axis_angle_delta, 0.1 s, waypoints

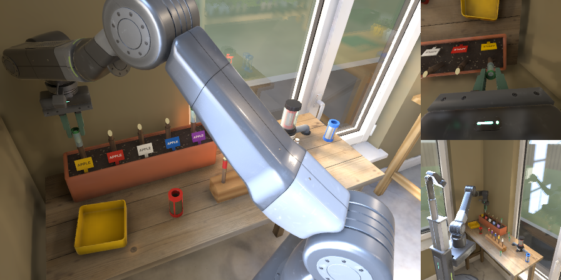R 737 116 193, 0 2 -100, 40 92 2, 20. Base. Camera 64 338 684, 51 -59 -63, -73 -68 4

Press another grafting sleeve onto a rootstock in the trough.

position: 0.0 0.0 -1.5; gripper: 1.1
base: -0.1 0.0 0.0
